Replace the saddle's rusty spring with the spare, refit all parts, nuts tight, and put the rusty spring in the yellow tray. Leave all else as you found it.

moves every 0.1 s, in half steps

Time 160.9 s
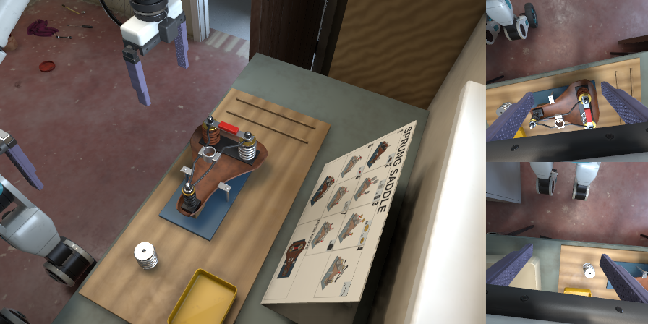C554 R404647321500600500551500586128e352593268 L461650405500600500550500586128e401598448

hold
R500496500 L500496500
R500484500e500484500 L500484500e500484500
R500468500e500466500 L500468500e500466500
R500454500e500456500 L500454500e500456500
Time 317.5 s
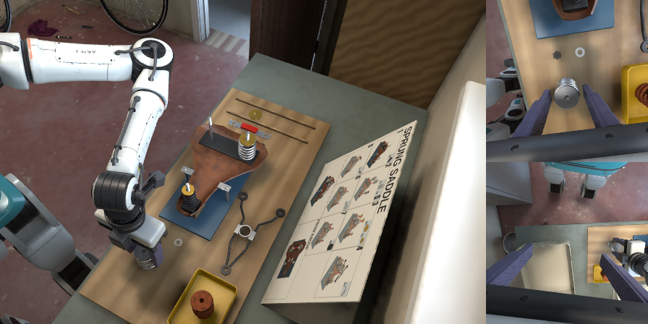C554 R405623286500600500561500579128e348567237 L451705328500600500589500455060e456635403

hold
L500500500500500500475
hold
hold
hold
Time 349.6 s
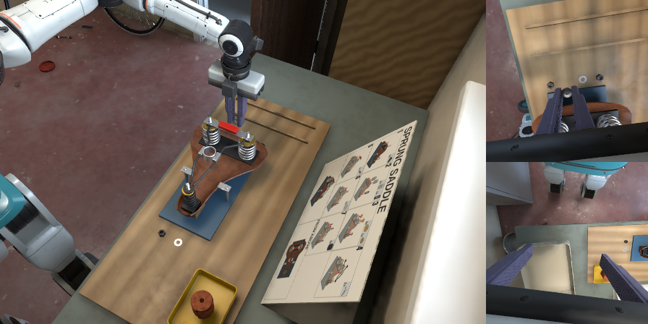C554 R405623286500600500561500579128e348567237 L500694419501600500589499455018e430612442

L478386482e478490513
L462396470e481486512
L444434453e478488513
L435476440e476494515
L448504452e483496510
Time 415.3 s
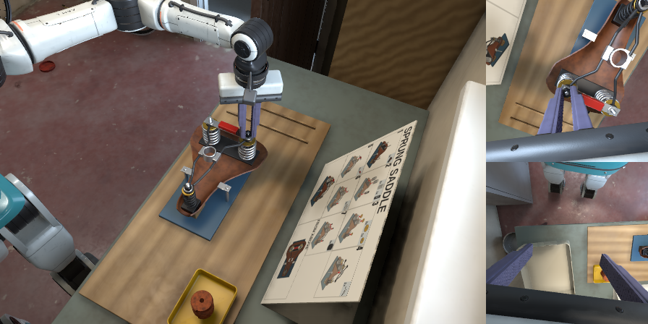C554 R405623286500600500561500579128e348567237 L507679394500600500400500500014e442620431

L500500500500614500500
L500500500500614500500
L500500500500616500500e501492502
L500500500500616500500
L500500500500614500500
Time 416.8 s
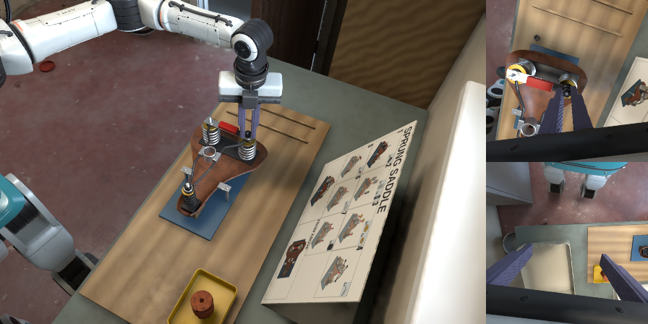C554 R405623286500600500561500579128e348567237 L507679393500600499599500487014e442620431

L500500502500614500500
L500500502500616500500
L500500502500616498500
L500500502500614498500e501492504
L501500502500614500500
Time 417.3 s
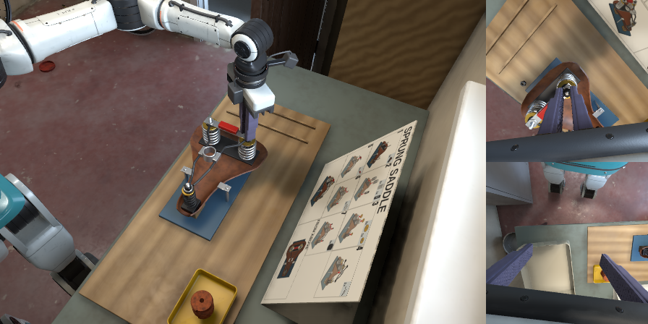C554 R405623286500600500561500579128e348567237 L507679393500600500535500406014e442619431

L501500502500616500500
L502500500500608498510
L502500500500566498500
L500500500500524500500
L500500500500504500500
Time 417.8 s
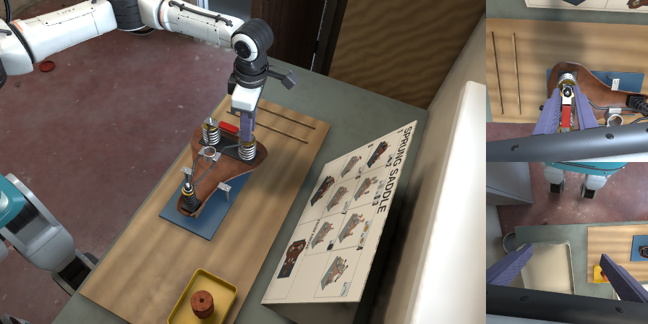C554 R405623286500600500561500579128e348567237 L507679394500600500472500404024e442619431

hold
hold
L500500500500450500500
L500500500500402500500
L500500500500386500500
L500500500500386500500
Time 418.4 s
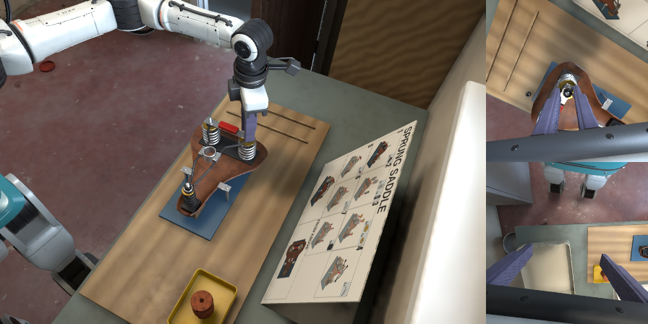C554 R405623286500600500561500579128e348567237 L507679394500600500530500405024e442619431

L500500500500386500500
L500500500500384500500
L500500500500384500500
L500500500500386500500
L498500500500386500500
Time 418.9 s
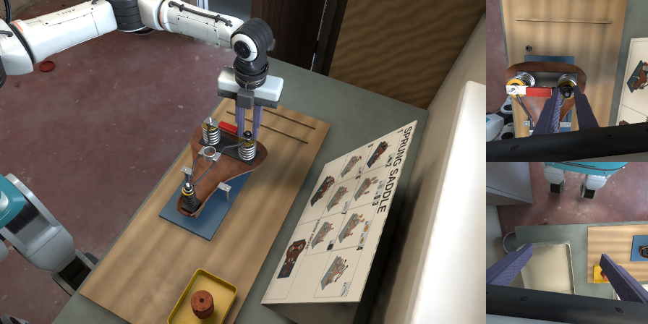C554 R405623286500600500561500579128e348567237 L508679394500600500598500482024e442620431

L498500500500384500500e501494502
L500500500500384500500
L502500499498384500500
L500502500500386502500
L500500500500386502500
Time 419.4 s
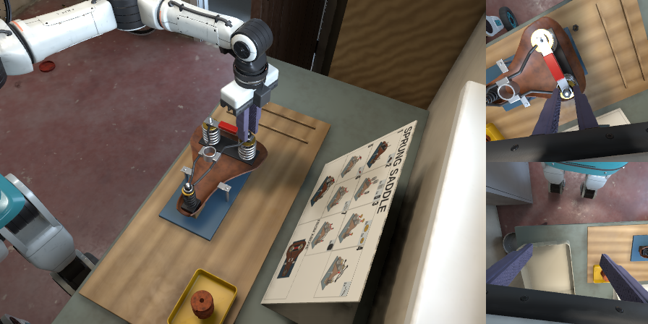C554 R405623286500600500561500579128e348567237 L508679394501600500569500572024e442619431

L500500500500384500500
L500500500500384500500
L500500500500384500500
L500500500500386500500
L500500500500386500500
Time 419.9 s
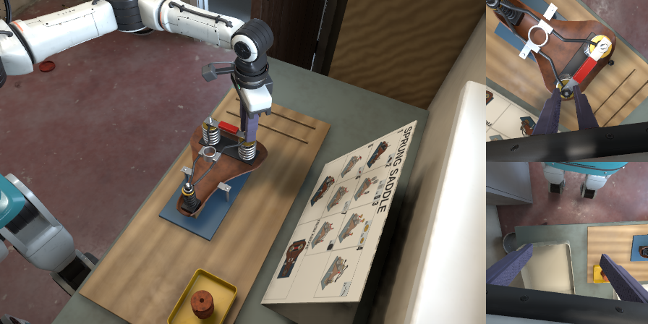C554 R405623286500600500561500579128e348567237 L508679394500600500458500591024e443620431

L500500500498384500500
L500500500498384500500
L500498500500386500500e500496502
L500500500500386500500
L500500500500392500476
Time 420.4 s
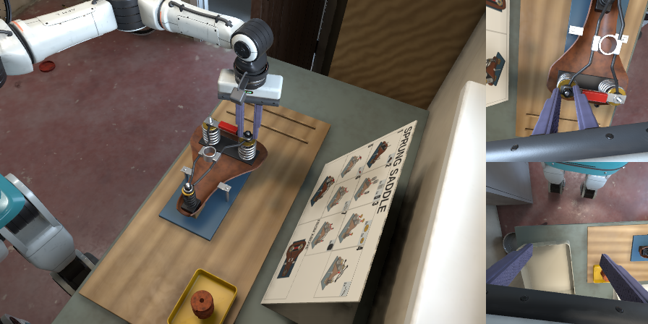C554 R405623286500600500561500579128e348567237 L508679393500600500400500505024e442620431

L498500500500432500500
L500500500
hold
hold
L500500500500500500500
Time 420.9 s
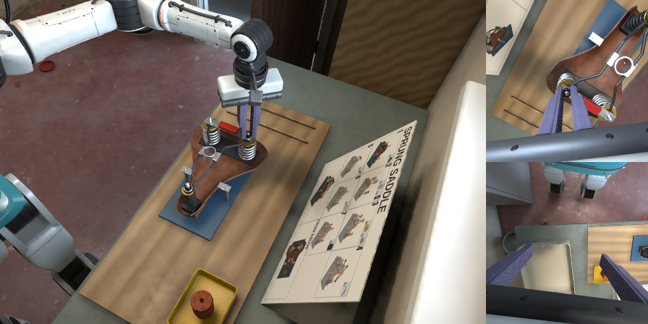C554 R405623286500600500561500579128e348567237 L507679394500600500403500475014e442620431

hold
hold
L500500500500548500500
L500500500500596500500
L500500500500614500500
L500500500500616500500
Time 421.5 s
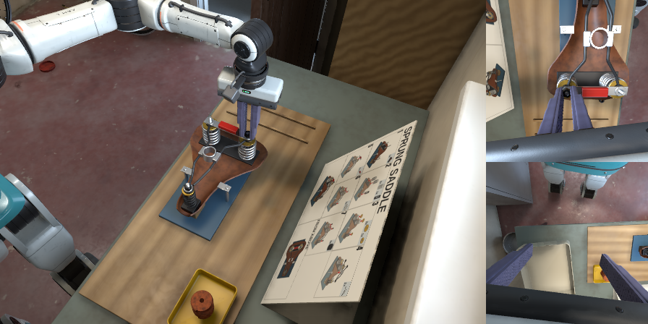C554 R405623286500600500561500579128e348567237 L508679394500600500409500542014e442620431

L500500500500616500500
L500500500500614500500
L500500500500614500500e502496500
L500500500500616500500
L500500500500616500500
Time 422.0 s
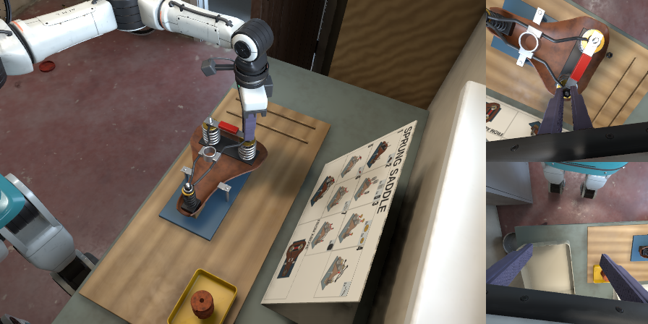C554 R405623286500600500561500579128e348567237 L508679393500600499496501600014e442620431

L500500500500614500500
L500500502500614500500
L500500502500616498500
L500500502500616498500
L500500502502616499500
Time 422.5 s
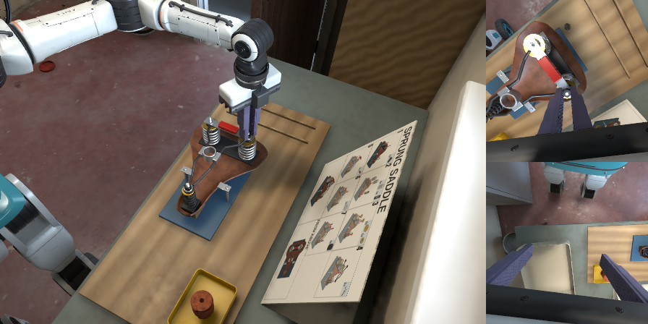C554 R405623286500600500561500579128e348567237 L508679393500600499587500550014e442620431

L500500502502616499500
L500500502500614498500
L500500502500614500500e501492502
L500500502500616498500
L500500502500616498500
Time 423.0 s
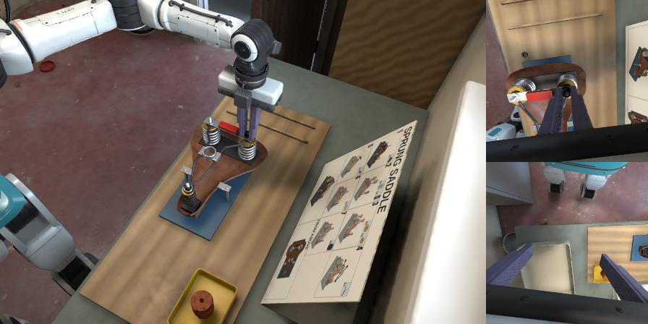C554 R405623286500600500561500579128e348567237 L507679393500600500584500446014e442619431

L500500502500616500500
L500500502500616500500
L501500502500614498500
L502500500500614498500
L502500500500608500510
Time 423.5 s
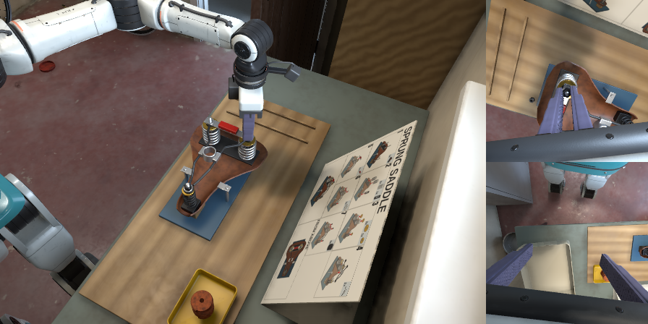C554 R405623286500600500561500579128e348567237 L507679393500600500492500400014e442619431

L502500500500568500500
hold
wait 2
L500500500
hold
hold
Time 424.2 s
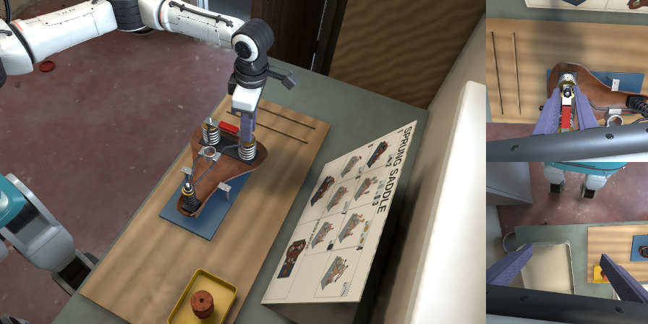C554 R405623286500600500561500579128e348567237 L508679394500600500473500404024e443619431

L500500500500452500500
L500500500500404500500
L500500500500386500500
L500500500500386500500
L500500500500386500500
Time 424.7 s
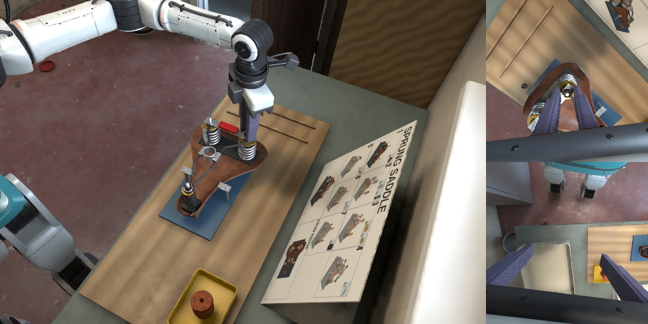C554 R405623286500600500561500579128e348567237 L508679394500600500549500413024e442620431

L498500500500384500500
L498500500500384500500
L500500500500384500500e501494502
L500500500500386500500
L500498500500386500500
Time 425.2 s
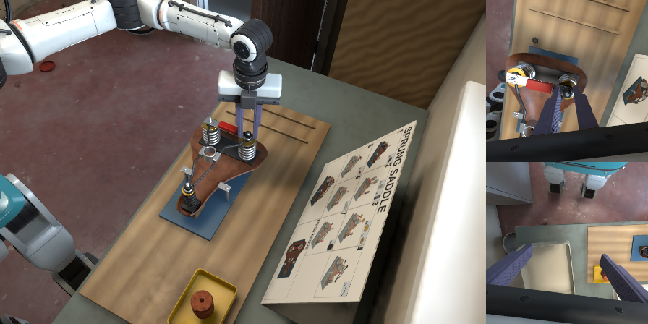C554 R405623286500600500561500579128e348567237 L507679394501600500600499503024e442619431

L500500500500384502500
L500500498500384502500
L500502500500386500500
L500500500500386500500
L500500500500384500500
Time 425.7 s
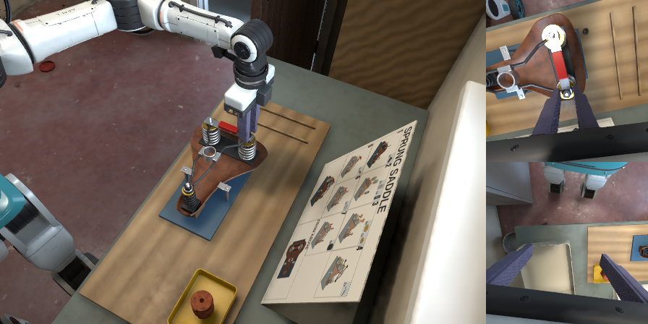C554 R405623286500600500561500579128e348567237 L507679394500600500543500590024e442620431

L500500500500384500500
L500500500500384500500
L500500500498386500500
L500500500498386500500
L500500500500384500500
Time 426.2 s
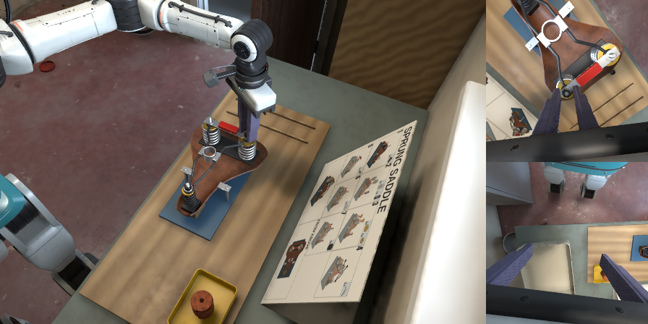C554 R405623286500600500561500579128e348567237 L508679394501600500440500580024e442620431

L500500500500384502500e500496502
L500500500500386500500
L500498500500386500500
L498500500500392500476
L500500500500432500500
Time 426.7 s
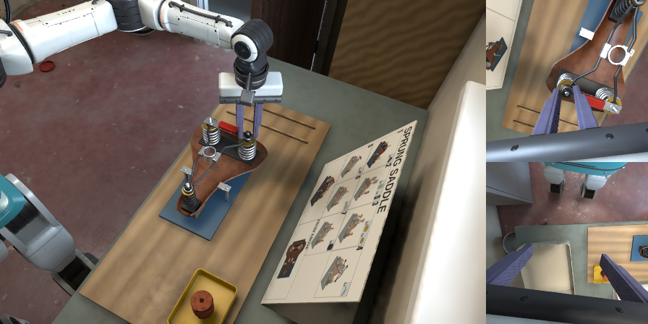C554 R405623286500600500561500579128e348567237 L507679393500600500401500486024e443620431

L500500500500476500500
hold
hold
hold
hold
hold
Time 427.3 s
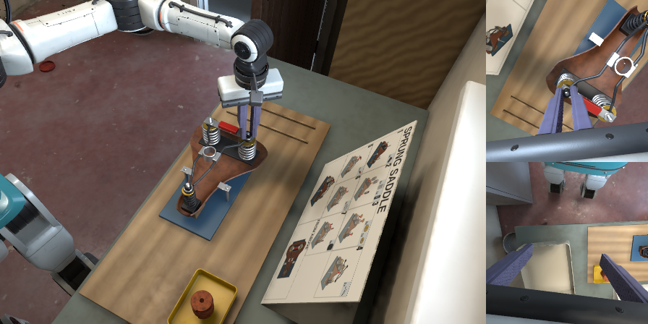C554 R405623286500600500561500579128e348567237 L507679393500600500403500475014e443620431

L500500500500548500500
L500500500500598500500
L500500500500614500500
L500500500500614500500
L500500500500616500500
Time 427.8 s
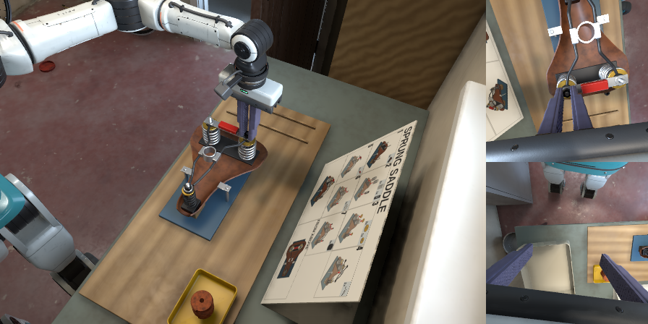C554 R405623286500600500561500579128e348567237 L507679393500600500421500561014e443620431

L500500500500616500500
L500500500500614500500
L500500500500614500500e501492502
L500500500500616500500
L500500500500616500500
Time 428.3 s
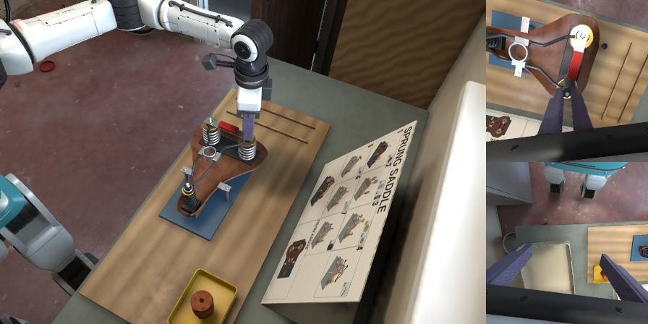C554 R405623286500600500561500579128e348567237 L508679393500600500517500598014e442619431

L500500500500616500500
L500500500500616500500
L500500500500614500500
L500500502500614500500
L500500502500616500500
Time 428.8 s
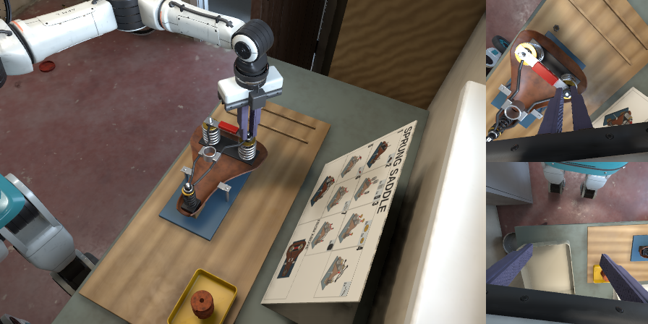C554 R405623286500600500561500579128e348567237 L507680393500600500595500530014e443620431

L500500502500616500500
L500500500500616498500
L500500500500614498500
L500500500500614500500
L500500500500616500500
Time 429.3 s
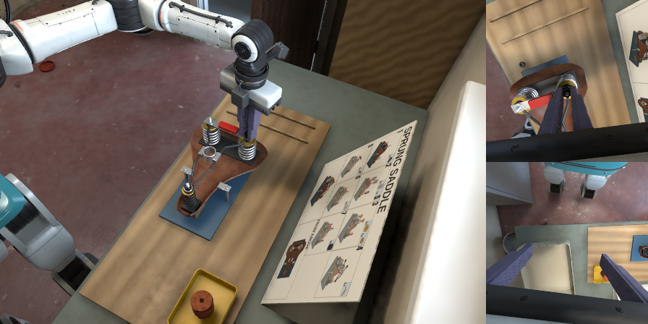C554 R405623286500600500561500579128e348567237 L507680393500600500571500429014e443620431

L500500502500616500500
L500500502500616500500
L500500500500614500500
L500500500500606500510e501492502
L500500500500568500500
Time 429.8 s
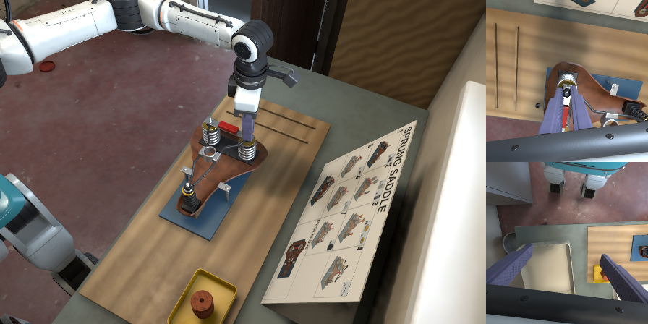C554 R405623286500600500561500579128e348567237 L507680393500600500477500403014e443619431

hold
hold
hold
hold
L500500500500452500500
L500500500500404500500
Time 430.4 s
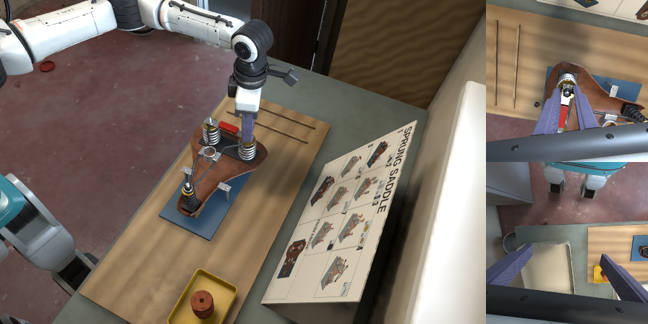C554 R405623286500600500561500579128e348567237 L507680394500600500487500401024e443619431

L500500500500386500500
L500502500500384500500
L500500500500384500500
L500500500500386500500
L500500500500386500500
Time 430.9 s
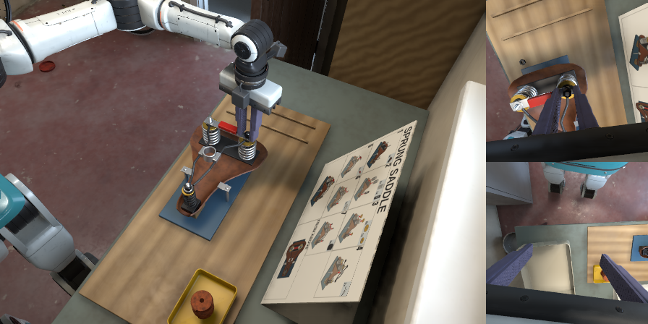C554 R405623286500600500561500579128e348567237 L507680393500600500587500451024e442619431

L500500500500384500500
L500500500500384500500
L500500500500386500500
L500500500500386500500
L500500500500384500500
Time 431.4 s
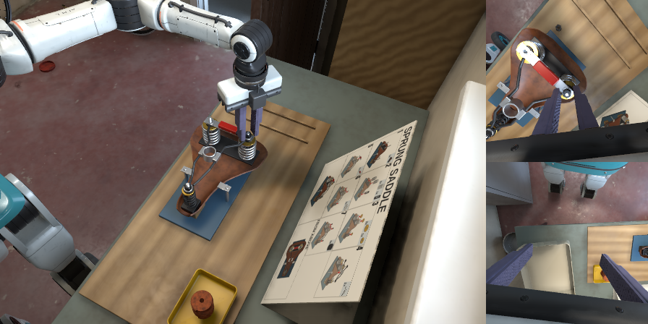C554 R405623286500600500561500579128e348567237 L507680394501600500584499555024e442620431

L500500500500384502500
L500500500500386502500
L500500500500386500500e501494502
L500500500500384500500
L500498500498384500500
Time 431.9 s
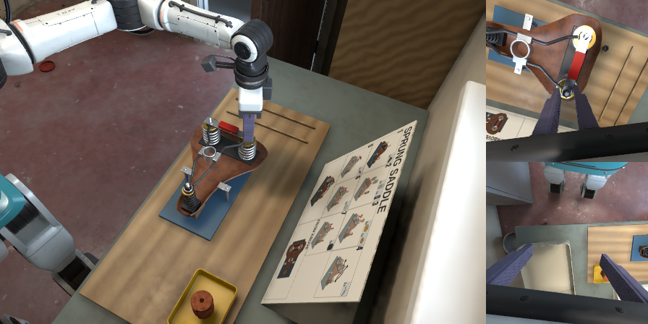C554 R405623286500600500561500579128e348567237 L508680394500600500490500599024e443619431

L500500500500384500500
L500500500500384500500
L500502500500386500500
L500500500500386500500
L500500500498384500500
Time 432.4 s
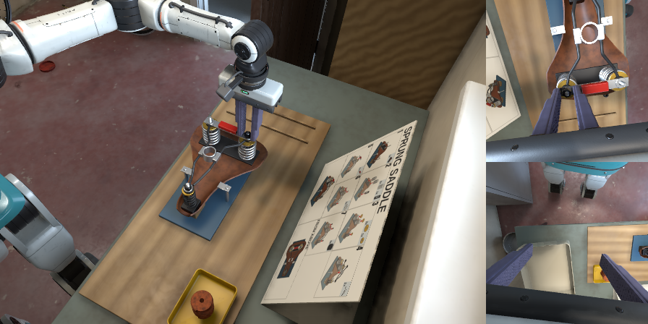C554 R405623286500600500561500579128e348567237 L508680394500600500412500547024e443620431

L500500500498384500500
L500500500500394500476
L500500500500434500500
L500500500500476500500
hold
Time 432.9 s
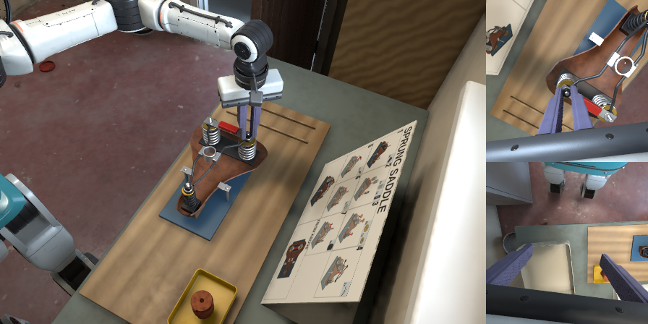C554 R405623286500600500561500579128e348567237 L507680394500600500403500475014e442620431

L500500500
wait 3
L500500500500546500500
L500500500500594500500
L500500500500610500500
L500500500500610500500e501492502
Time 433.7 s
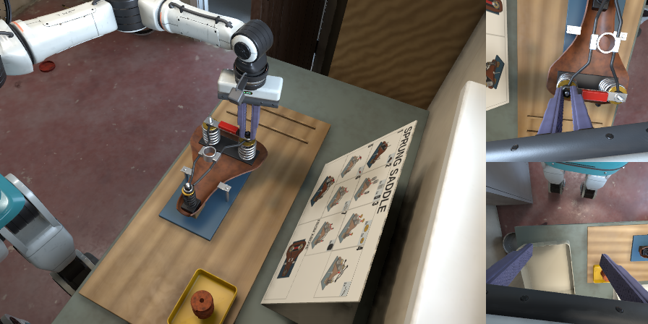C554 R405623286500600500561500579128e348567237 L507680394500600500402500520014e442620431

L500500500500610500500
L500500500500610500500
L500500500500610500500
L500500500500610500500
L500500500500610500500
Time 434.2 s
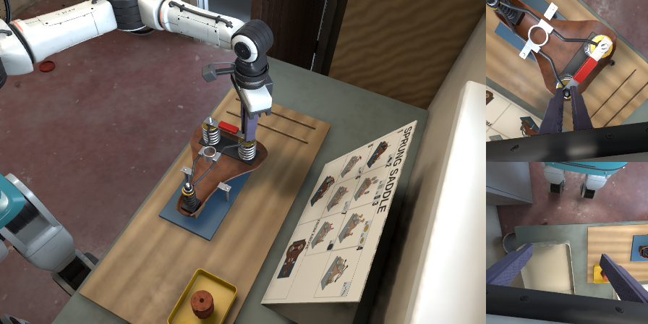C554 R405623286500600500561500579128e348567237 L508680393500600500478500598014e442619431

L500500500500610500500
L500500502500610500500
L500500502500610500500
L500500502500610500500
L500500502500612498500
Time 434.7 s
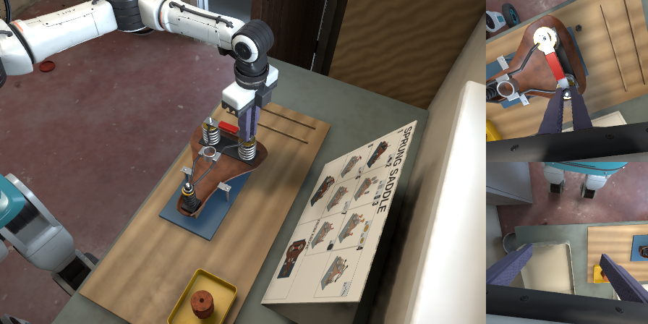C554 R405623286500600500561500579128e348567237 L508680393500600499573501568014e443620431

L500500502500612498500
L500500502500610500500
L500500502502610500500
L500500502500608498500
L500500502500596498500
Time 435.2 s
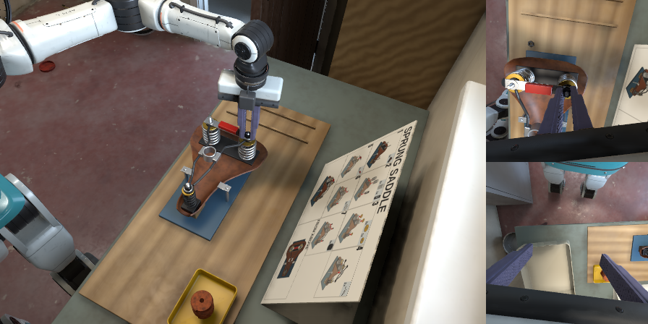C554 R405623286500600500561500579128e348567237 L507680393500600499596500471014e442620431

L500500502500584500500
L500500502500578500500e501492502
L500500502500578498500
L500500502500578498500
L500500502500574500500
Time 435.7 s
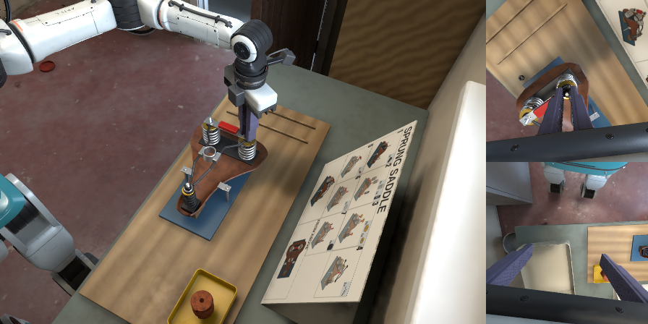C554 R405623286500600500561500579128e348567237 L507680393500600499551499414014e442619431

L500500500502548500500
L500500500
hold
hold
L500500500500502500510
hold
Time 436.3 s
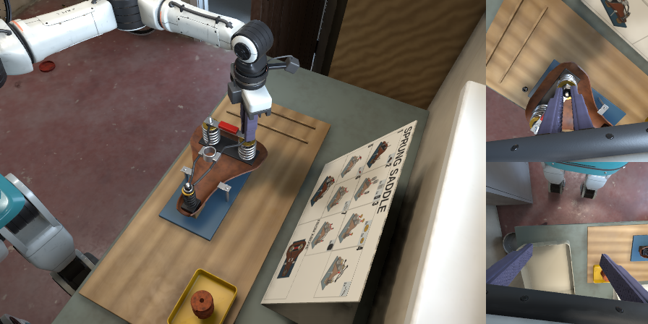C554 R405623286500600500561500579128e348567237 L507680393500600500533500405015e442619431

hold
hold
hold
L500500500
L500490500
L500476500
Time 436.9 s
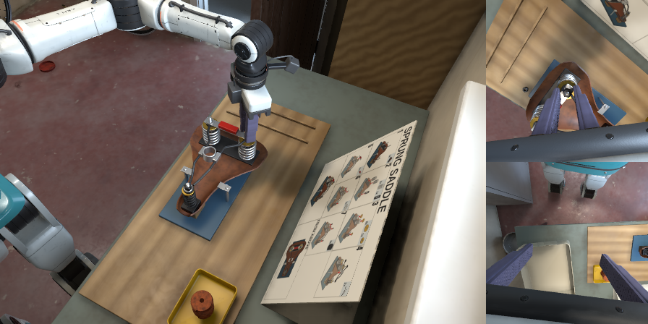C554 R405623286500600500561500579128e348567237 L507679394500600500532500405025e443619431

L497468505500480500500
L492470516500444500500
L487478528500416500500
L481488534500402500500
L480494538500398500500
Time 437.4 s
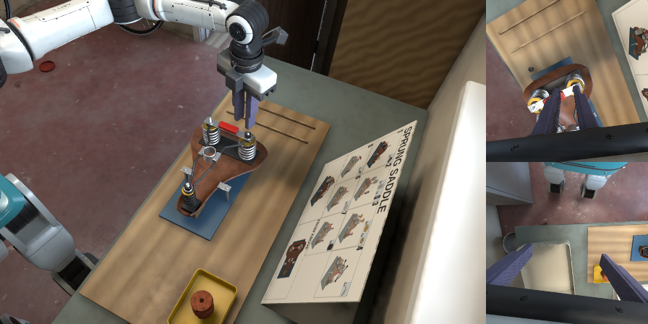C554 R405623286500600500561500579128e348567237 L505673399501600500578500437025e439617434

L480496538500398500500
L480498540500396502500
L478498540498396501500
L480502540500396500500
L480506540500396500500
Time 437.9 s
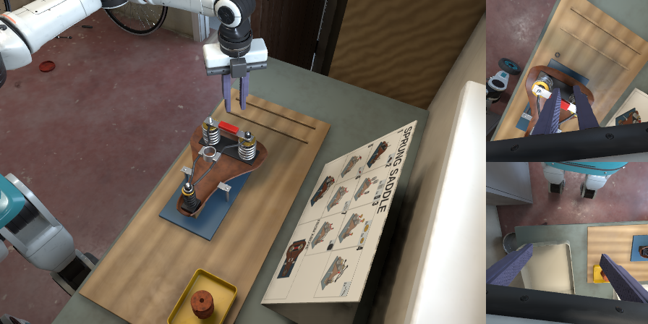C554 R405623286500600500561500579128e348567237 L499672410501600500596499529025e431612441

L481512536500398502500e472490520
L483516535500398502500e475496516
L484524529500396500500
L485534527500396500500
L487542526500396500500
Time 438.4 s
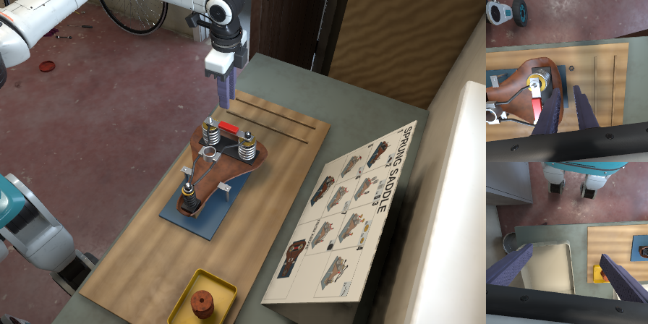C554 R405623286500600500561500579128e348567237 L494678419500600500529500596025e424609446

L488550524500396500500
L491560518500398500500
L492570515500398500500
L495576511498400500500
L496578507498408500500
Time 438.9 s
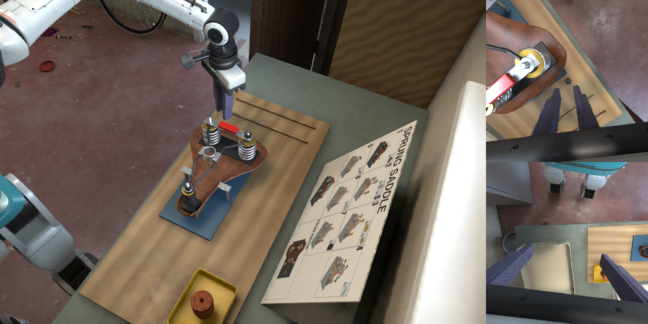C554 R405623286500600500561500579128e348567237 L492693423500600500445500583025e423608446

L497568503500426500500
L500548500500450500500
L500526500500472500500
L500510500
L500502500500498498500
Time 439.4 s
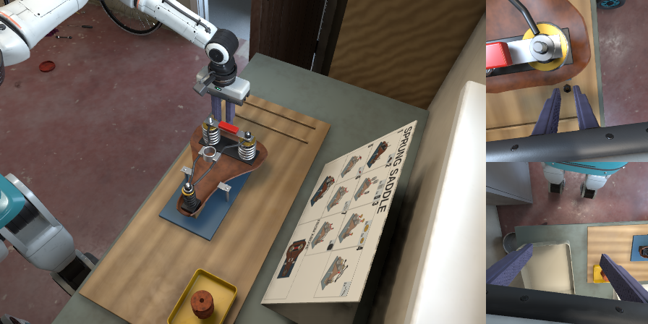C554 R405623286500600500561500579128e348567237 L492707424500600500411500545025e426610445

hold
hold
L500512500
L500526500
L500530500
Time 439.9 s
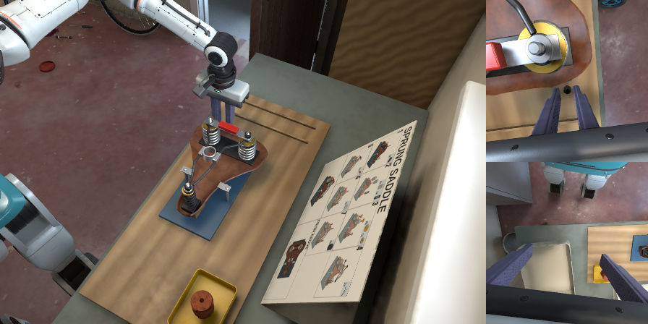C554 R405623286500600500561500579128e348567237 L492710424500600500411500545025e427610444

L498526501
L498516500
hold
hold
L500500500500500500475
hold
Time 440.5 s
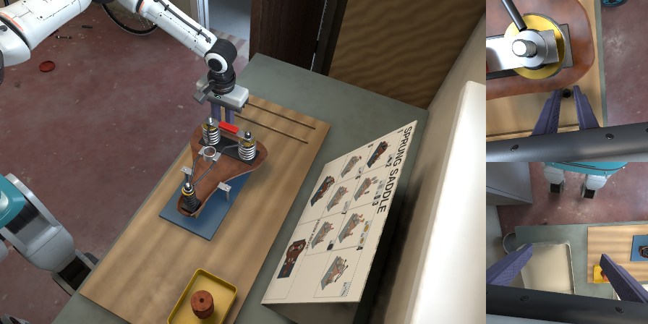C554 R405623286500600500561500579128e348567237 L491713424500600500411500545025e428611444

hold
hold
hold
hold
L500484500500498500500
L500466500500494500500
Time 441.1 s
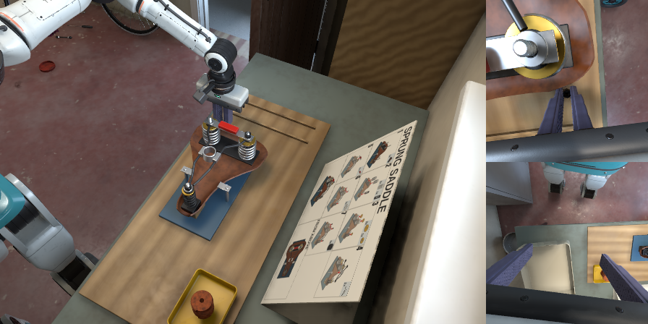C554 R405623286500600500561500579128e348567237 L491712424500600500411500545014e427610444

L500436498500486500500e481490512
L500410498500476500500e476490515
L497392495500468502500
L495386488500462502500
L490388475500452502500
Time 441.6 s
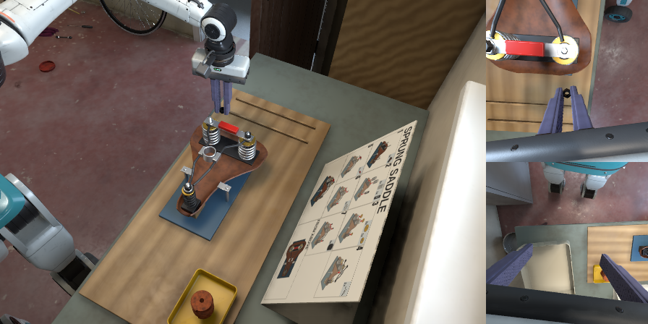C554 R405623286500600500561500579128e348567237 L491687423501600500402501522014e421607447

L483398461500442502500
L476434440500432502500
L470472424500430500500
L475502436500446500500
L487512462498466501500
